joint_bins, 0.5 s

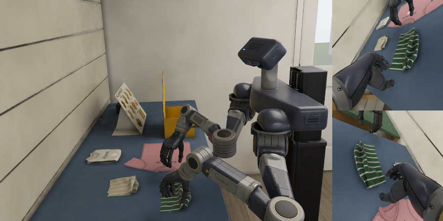R joints -60 79 88 123 -42 -108 -100, 407 -112 85, 5 5 -100, 68 73 7, 57, tips 15 11 124, 21 82 125, 4 83 125, -13 83 122, -28 86 109. L joints 76 72 -84 123 81 -63 -5, 400 173 86, 6 -6 -100, -66 75 -8, 40, tips 15 -19 124, 21 -74 125, 4 -74 125, -12 -75 121, -28 -77 109. Torso joints 477. Base. Camera 403 1216 728, 2 -96 -29, -100 -1 -4

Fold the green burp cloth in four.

146 142 124 106 104 122 107 166 127 126 128 128 130 128 128 130 128 128 130 128 129 129 128 123 134 138 104 160 115 87 106 128 128 128 128 128 128 128 128 128 128 128 128 128 128 128 128 128 128 128
